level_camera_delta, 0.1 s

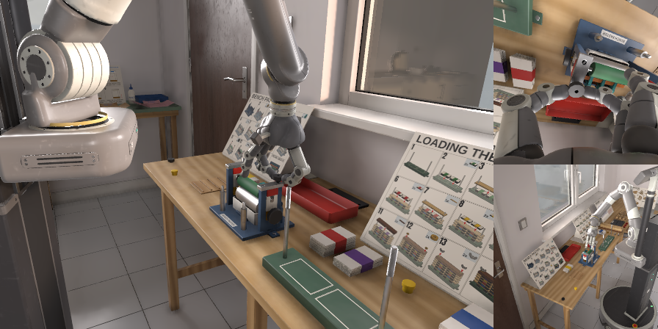R 87 322 832, 1 99 13, -69 -8 72, 21, tips 0 -23 156, 30 94 176, 0 22 160, -30 95 177. Base. Camera 463, 0 32 95, 100 -2 0

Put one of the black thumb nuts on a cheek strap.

R500501500500500500484t500508497i500500500m500485493r500500500 B500500500
